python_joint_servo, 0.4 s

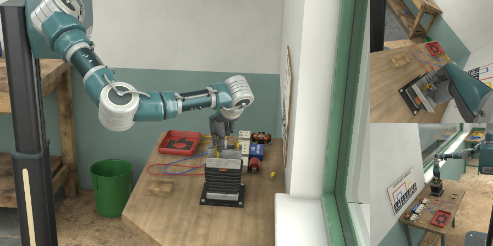R joints 44 40 -45 78 91 -89 -84, 517 -168 180, 0 0 -100, -31 95 -1, 1, tips 15 35 123, 16 59 125, 6 43 71, -10 40 63, -21 39 57. Torso joints 876. Base. Camera 474 -1678 829, -3 93 -36, 100 4 0
arm.servo_j([0.773, 0.695, -0.786, 1.361, 1.593, -1.550, -1.466])
arm.gripper.move(0.001)
arm.move_thumb(0.015, 0.035, 0.123)
arm.move_index(0.016, 0.059, 0.125)
arm.move_middle(0.006, 0.043, 0.071)
arm.move_ring(-0.010, 0.040, 0.063)
arm.move_little(-0.021, 0.039, 0.057)
torso.move(0.876)
base.move(0.000, 0.000, 0.000)

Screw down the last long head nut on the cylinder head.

arm.servo_j([0.473, 0.827, -0.595, 1.754, 1.211, -1.107, -0.479])
arm.gripper.move(0.000)
arm.move_thumb(0.017, 0.049, 0.118)
arm.move_index(0.019, 0.045, 0.119)
arm.move_middle(0.006, 0.044, 0.066)
arm.move_ring(-0.010, 0.040, 0.059)
arm.move_little(-0.020, 0.040, 0.054)
